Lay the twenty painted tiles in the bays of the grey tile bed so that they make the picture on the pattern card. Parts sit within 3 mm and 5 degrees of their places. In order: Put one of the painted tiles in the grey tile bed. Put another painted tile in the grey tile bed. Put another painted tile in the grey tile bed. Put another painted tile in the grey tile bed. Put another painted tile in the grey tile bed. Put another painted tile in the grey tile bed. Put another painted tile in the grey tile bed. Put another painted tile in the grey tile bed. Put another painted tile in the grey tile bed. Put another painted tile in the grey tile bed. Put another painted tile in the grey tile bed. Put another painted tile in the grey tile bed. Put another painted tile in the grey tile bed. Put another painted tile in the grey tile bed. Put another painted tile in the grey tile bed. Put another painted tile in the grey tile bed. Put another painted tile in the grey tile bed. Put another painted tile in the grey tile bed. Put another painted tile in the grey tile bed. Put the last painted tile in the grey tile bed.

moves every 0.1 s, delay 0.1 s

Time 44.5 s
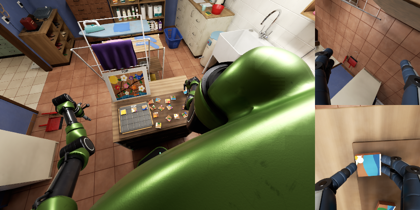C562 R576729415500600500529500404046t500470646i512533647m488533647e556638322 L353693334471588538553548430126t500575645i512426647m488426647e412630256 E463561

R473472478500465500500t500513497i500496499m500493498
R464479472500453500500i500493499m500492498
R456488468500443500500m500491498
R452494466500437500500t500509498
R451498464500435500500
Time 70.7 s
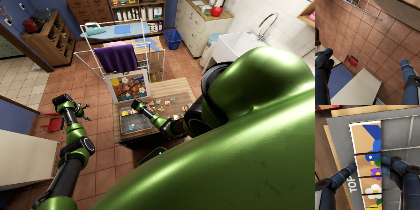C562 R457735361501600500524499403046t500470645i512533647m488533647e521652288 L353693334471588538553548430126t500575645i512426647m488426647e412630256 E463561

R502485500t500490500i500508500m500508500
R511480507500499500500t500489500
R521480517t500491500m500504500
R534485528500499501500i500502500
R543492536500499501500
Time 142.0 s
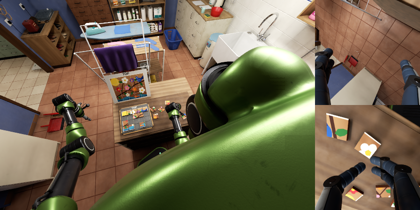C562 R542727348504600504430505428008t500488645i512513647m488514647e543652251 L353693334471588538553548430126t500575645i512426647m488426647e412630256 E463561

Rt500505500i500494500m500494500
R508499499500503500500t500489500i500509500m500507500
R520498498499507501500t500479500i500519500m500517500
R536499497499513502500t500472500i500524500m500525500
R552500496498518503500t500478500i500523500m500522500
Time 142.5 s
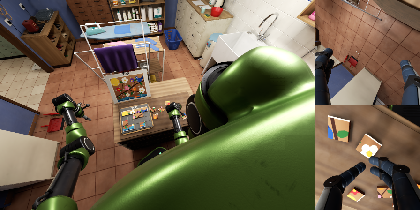C562 R544727348504600503428505430015t500483646i512515647m488515647e542652251 L353693334471588538553548430126t500575645i512426647m488426647e412630256 E463561

R557503496498520503500i500515499
R554505496498519502500
R541506496499515501500
Ri500501500
hold
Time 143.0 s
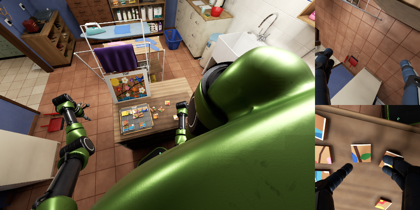C562 R564728347500600500413500450058t500462646i512537646m488537647e536653255 L353693334471588538553548430126t500575645i512426647m488426647e412630256 E463561

R503500498
hold
hold
R501509498
R502519498499501500500
R502525498
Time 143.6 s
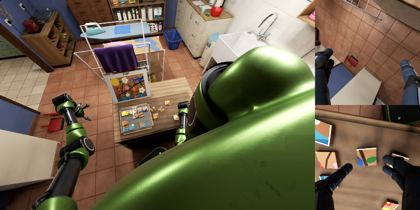C562 R566729347500600500412500453059t500462646i512538647m488537647e535653256 L353693334471588538553548430126t500575645i512426647m488426647e412630256 E463561

R502524499
R501518499
R501512499
R500507499
hold
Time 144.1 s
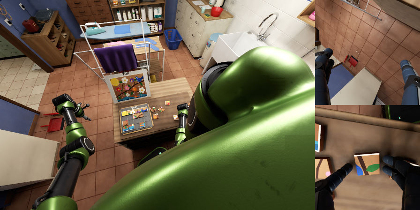C562 R567738346500600499411500454059t500462646i512538647m488537647e536654258 L353693334471588538553548430126t500575645i512426647m488426647e412630256 E463561

hold
hold
Rt500504500i500496500m500496500
R500500499500501500500t500505500i500495500m500495500
Rt500505500i500495500
Rt500505500i500495500m500495500
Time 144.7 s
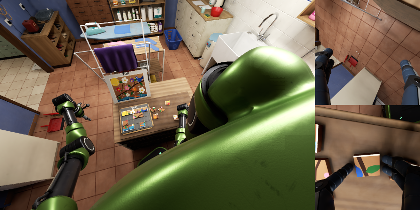C562 R567739346500600499411500454054t500464646i512535647m488536647e536654259 L353693334471588538553548430126t500575645i512426647m488426647e412630256 E463561

R501500499501500500500t500505500i500495500m500495500
Rt500506500i500495500m500494500
Rt500501500i500499500m500494500
R501498499m500494500
R501492499t500504499i500497499m500498499
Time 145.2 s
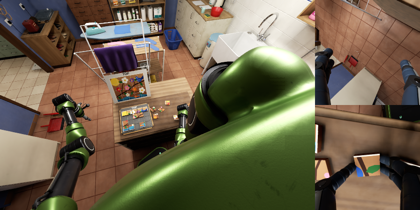C562 R567739346500600500411500454046t500469646i512531647m488532647e536654258 L353693334471588538553548430126t500575645i512426647m488426647e412630256 E463561

R499483499500499500500t500508498i500495499m500496499
R490474500500495499500t500512497i500493499m500495498
R477469500500490499500m500493499
R460472501501484498500i500492499
R446480501502478498500t500509498
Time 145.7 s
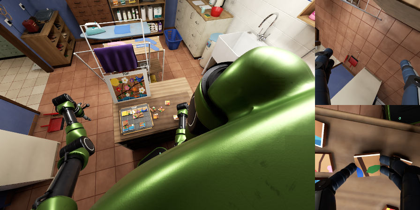C562 R564732346501600500413501450044t500470645i512531647m488531647e536653255 L353693334471588538553548430126t500575645i512426647m488426647e412630256 E463561

R435489503503474498500m500492498
R430495503503471498500
R427498503503470498500
R426499503503469498500
R425500502503469499500
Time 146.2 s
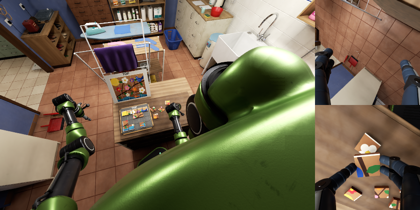C562 R539727348505600504436506423043t500470645i512531647m488531647e544652250 L353693334471588538553548430126t500575645i512426647m488426647e412630256 E463561

R425500503504469500500
R425500502504469500500
R425500503504470500500
R425500503504470500500
R426501503504470501500
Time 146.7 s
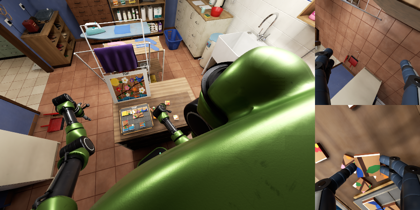C562 R508727349504599511474512404043t500470645i512531647m488531647e549653257 L353693334471588538553548430126t500575645i512426647m488426647e412630256 E463561

R428501503504470501500
R432502503503471501500
R442504502503476501500
R455505501502481502500
R473504501
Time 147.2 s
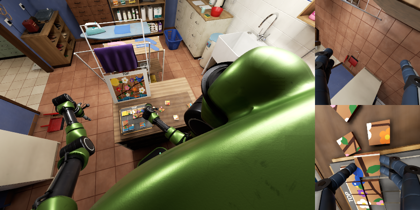C562 R480728350499599517514517402043t500470645i512531647m488531647e545654266 L353693334471588538553548430126t500575645i512426647m488426647e412630256 E463561

R487502500
R496501500500498501500
hold
hold
hold
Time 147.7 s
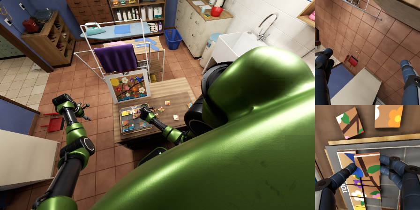C562 R473729350496598517524518404043t500470645i512531647m488531647e542655269 L353693334471588538553548430126t500575645i512426647m488426647e412630256 E463561

R500505500499500497500
R500511500499500495500
R500513500499500495500
R500511500
hold
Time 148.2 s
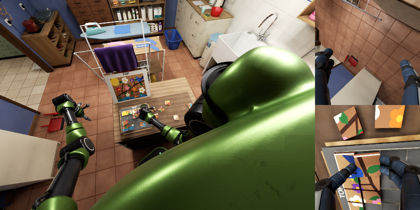C562 R473732351500599516524516404043t500470645i512531647m488531647e540655271 L353693334471588538553548430126t500575645i512426647m488426647e412630256 E463561

hold
R501500499
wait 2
R501500499500501500500t500504499i500496499m500496499
Rt500500501i500499500m500500501
Rt500499500i500502500m500502500
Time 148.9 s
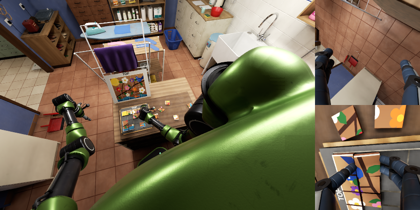C562 R473734351500599516524516404044t500470645i512531647m488531647e540655271 L353693334471588538553548430126t500575645i512426647m488426647e412630256 E463561

R501498500t500497500i500503500m500503500
R501492500t500497500i500504500m500505500
R502485499t500491500i500508500m500509500
R513483497498501500500t500490500i500508500m500508500
R527486495495502500500
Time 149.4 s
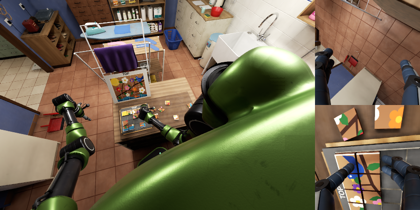C562 R473731351500599516524516404057t500463646i512537647m488537647e540655271 L353693334471588538553548430126t500575645i512426647m488426647e412630256 E463561

R544495493491504500500
R554502492489505501500
R555512492489506501500
R547517493491505501500
R531514495
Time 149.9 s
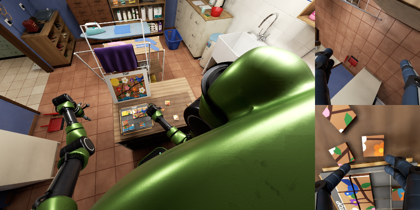C562 R491731348500600504518503402067t500458645i512541647m488541647e546654264 L353693334471588538553548430126t500575645i512426647m488426647e412630256 E463561

R516508497
hold
hold
hold
R501500497
R502502495
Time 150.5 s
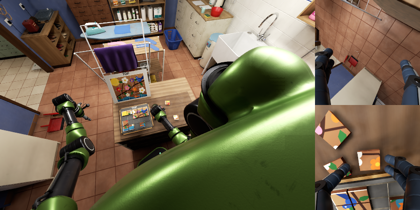C562 R496734347500600500516500401067t500458645i512541647m488541647e546654261 L353693334471588538553548430126t500575645i512426647m488426647e412630256 E463561

R502508495
R501514497
R500515498
R500512499
R500506500500500500500
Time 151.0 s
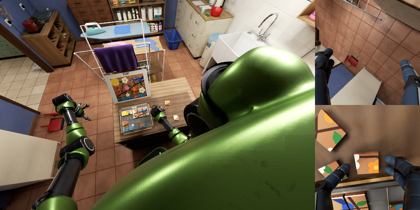C562 R497737346500600500516500401067t500457645i512541647m488541647e546654261 L353693334471588538553548430126t500575645i512426647m488426647e412630256 E463561

R501503500
hold
hold
R501501499500501500500t500504500i500496500m500496500
Rt500505500i500495500m500495500
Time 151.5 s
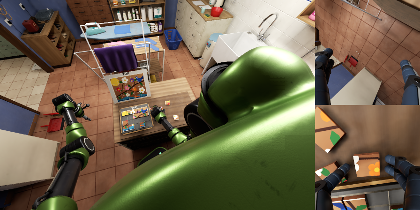C562 R497739346500600500516500401067t500457645i512542647m488541647e546654262 L353693334471588538553548430126t500575645i512426647m488426647e412630256 E463561

Rt500505500
Rt500505500i500495500m500495500
Rt500505500m500495500
Rt500505500i500495500m500495500
Rt500505500i500495500m500495500
Rt500505500i500495500m500495500
Rt500505500i500495500m500495500
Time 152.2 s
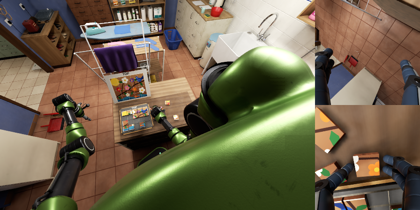C562 R497739346500600500515500401055t500465646i512538647m488537647e546654262 L353693334471588538553548430126t500575645i512426647m488426647e412630256 E463561

R501500499t500505500i500495500m500495500
R501493499t500505500i500495500m500495500
R500484499t500505500i500495500m500495500
R494474498500507500500t500506500i500494500m500494500
R487469495500516500500t500500499i500494500m500500499
R477472492500529500500t500498500i500494500m500502500
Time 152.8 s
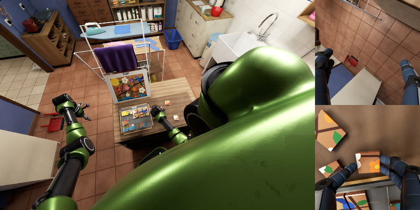C562 R496735346500600500514500401042t500472646i512531647m488531647e546654261 L353693334471588538553548430126t500575645i512426647m488426647e412630256 E463561

R468479489500540500500i500494500m500503500
R461488488500548500500i500494499
R458495487500553500500i500494500
R457498487500555500500i500494500
R457500486500556499500i500495500
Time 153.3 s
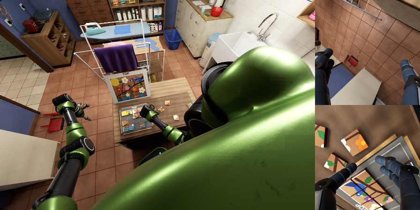C562 R484727342499600499461499408040t500470646i512522647m488532647e541655270 L353693334471588538553548430126t500575645i512426647m488426647e412630256 E463561

R458502486500554499500i500494500
R460504486499551499500i500495500
R467507489499543500500i500495500
R474508491499534500500i500494500
R485507494499521500500i500494500
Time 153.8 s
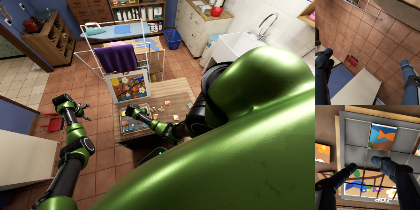C562 R467729337500600501409500459036t500470646i512515647m488532647e522653283 L353693334471588538553548430126t500575645i512426647m488426647e412630256 E463561

Ri500494500
Ri500494500
Ri500494500
Rt500504499i500498499m500497500
Rt500504500i500498500m500496500
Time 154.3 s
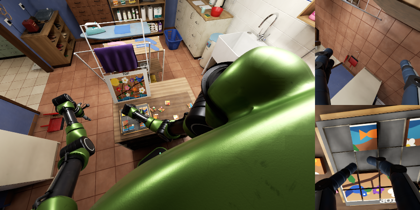C562 R463731335500600500403500476032t500470646i512506647m488532647e517651286 L353693334471588538553548430126t500575645i512426647m488426647e412630256 E463561

Rt500505500i500499500m500495500
Ri500502500m500493500
R505496501500495500500t500493500i500526500m500502500
R511491503500487500500t500484500i500535500m500513500
R520488505500476500500t500483500m500515500
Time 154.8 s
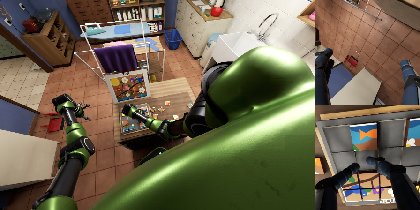C562 R463731335500600500403500475027t500474646i512510647m488526647e517651286 L353693334471588538553548430126t500575645i512426647m488426647e412630256 E463561

R529489508500465500500i500518499
R537493510501455500500
R542496512501449500500
R545499512501446500500
R545501512501446500500i500501500
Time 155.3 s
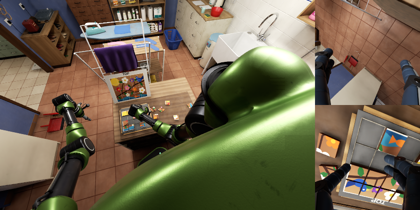C562 R474727339500600499426499432066t500458646i512541647m488541647e531654278 L353693334471588538553548430126t500575645i512426647m488426647e412630256 E463561

R545504512501446500500
R543507512501448500500
R538513511502454500500
R530518509502463501500
R520517506502475501500
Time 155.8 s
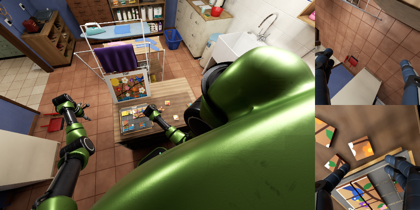C562 R492729344501600498492498400067t500457646i512541647m488541647e546654264 L353693334471588538553548430126t500575645i512426647m488426647e412630256 E463561

R511511503
hold
hold
hold
hold
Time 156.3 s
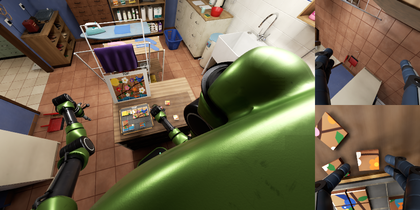C562 R497734346500600500514500401067t500457646i512541647m488541647e547654260 L353693334471588538553548430126t500575645i512426647m488426647e412630256 E463561

hold
R501501499t500501500i500499500m500499500
R500507499t500505500i500495500m500495500
R500514498500499500500
R500516499t500505500i500495500m500495500
R500513499t500505500i500495500m500495500
R500507499500500501500t500505500i500495500m500495500
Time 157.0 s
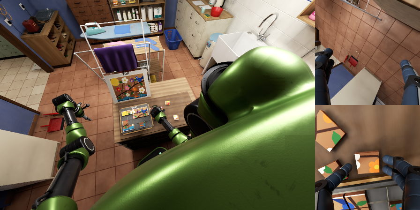C562 R497737346500600500514500401058t500462646i512537647m488536647e546654261 L353693334471588538553548430126t500575645i512426647m488426647e412630256 E463561

Rt500505500i500495500m500495500
Rt500505500i500495500m500495500
Rt500505500i500495500m500495500
Rt500505500i500495500m500495500
R501499500t500502500i500495500m500495500
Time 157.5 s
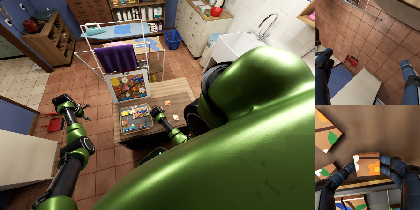C562 R496739346500600500514500401047t500468646i512532647m488532647e546654262 L353693334471588538553548430126t500575645i512426647m488426647e412630256 E463561

R501492500i500499500m500499500
R500484499500501500500t500505499i500497499m500497499
R494473498500508500500t500509498i500495499m500495499
R487469495500517500500t500510497i500493498m500493498
R477471492500529500500
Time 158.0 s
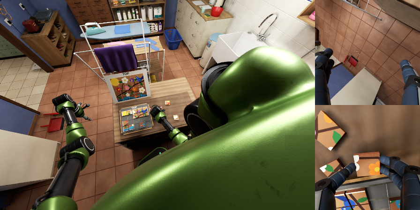C562 R496734345500600500510500401044t500470646i512531647m488531647e547654260 L353693334471588538553548430126t500575645i512426647m488426647e412630256 E463561

R469479489500539500500t500509498i500492498m500492498
R462487488500547500500
R458494488500552499500
R456498487500554499500
R456500487500555499500
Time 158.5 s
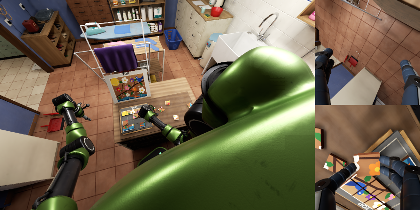C562 R482727341499600500453500412044t500470645i512530646m488530646e542655270 L353693334471588538553548430126t500575645i512426647m488426647e412630256 E463561

R458502486499553500500
R460503487499550500500
R467506489499543500500
R475508491499533499500
R485507494499521499500
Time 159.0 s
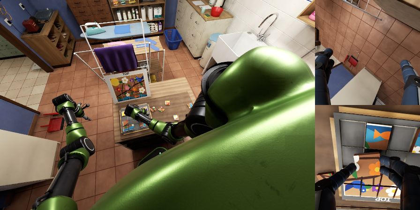C562 R466729336499600501407500463044t500470645i512530646m488530646e523653283 L353693334471588538553548430126t500575645i512426647m488426647e412630256 E463561

hold
hold
hold
hold
R501506500500500501500
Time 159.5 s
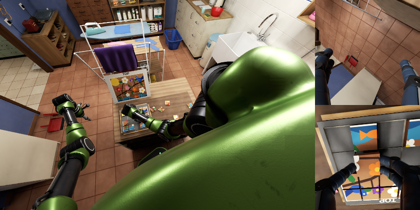C562 R463730335500600500403500475044t500470645i512530646m488530646e517651286 L353693334471588538553548430126t500575645i512426647m488426647e412630256 E463561

R501512501
R501514501
R501511500
hold
hold
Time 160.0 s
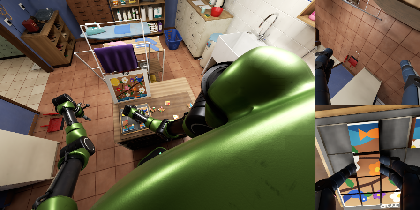C562 R463735335500600500403500475044t500470645i512530646m488530646e516651287 L353693334471588538553548430126t500575645i512426647m488426647e412630256 E463561

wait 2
Rt500504499i500496499m500496499
Rt500501500i500499500m500499500
Rt500498500i500502500m500502500
R501498499t500497500i500503500m500503500
R501492499t500496500i500504500m500504500
R503484499500500501500t500492500i500508500m500508500
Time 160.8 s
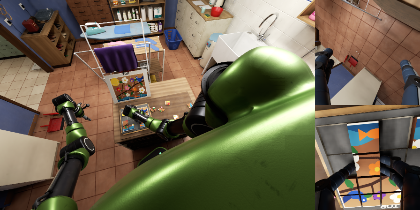C562 R463735335500600500403500475049t500467645i512533646m488533647e516651287 L353693334471588538553548430126t500575645i512426647m488426647e412630256 E463561

R512479500501500502500t500491500i500508500m500508500
R525479501502501503500
R542484503502502503500
R557489504502503501500
R568495506500504499500
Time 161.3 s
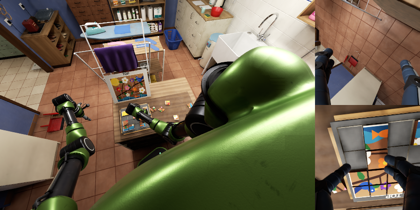C562 R472728336496600502403497477066t500458645i512541646m488541646e524653282 L353693334471588538553548430126t500575645i512426647m488426647e413630256 E463561

R573499506498504497500
R575501507498504497500
R575501506499504498500
R576500506500504499500
R577500505500504499500
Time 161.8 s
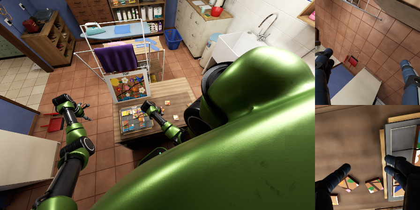C562 R501727339498600500402498482066t500458645i512541646m488541646e538655272 L353693334471588538553548430126t500575645i512426647m488426647e412630256 E463561

R577501505501504499500
R576502505501504499500
R574506506501504499500
R570510506501504499500
R559516505
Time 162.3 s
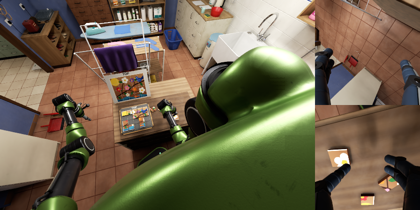C562 R532728342498600500401498488066t500458645i512541646m488541646e543654261 L353693334471588538553548430126t500575645i512426647m488426647e412630256 E463561

R546519503501502498500
R528515502
R514509501500501499500
hold
hold
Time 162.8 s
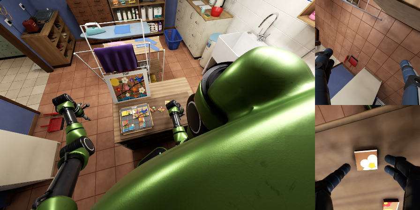C562 R546734344499600500400499490066t500458645i512541646m488541646e540654259 L353693334471588538553548430126t500575645i512426647m488426647e412630256 E463561

hold
R501507498501500499500t500504500i500496500m500496500
R501513497501501498500t500505500i500495500m500495500
R501515497t500505500i500495500m500495500
R501512499t500505500i500495500m500495500
R501507499500500500500t500505500i500495500m500495500
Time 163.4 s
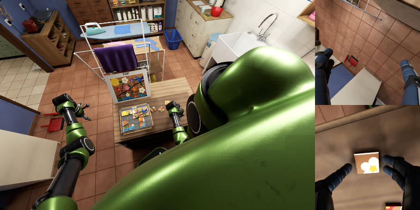C562 R547737343501600500400501491058t500462645i512537646m488537647e540654260 L353693334471588538553548430126t500575645i512426647m488426647e412630256 E463561

Rt500505500i500495500m500495500
Rt500505500i500495500m500495500
Rt500505500i500495500m500495500
Rt500505500i500495500m500495500
R501499499t500499500i500495500m500495500
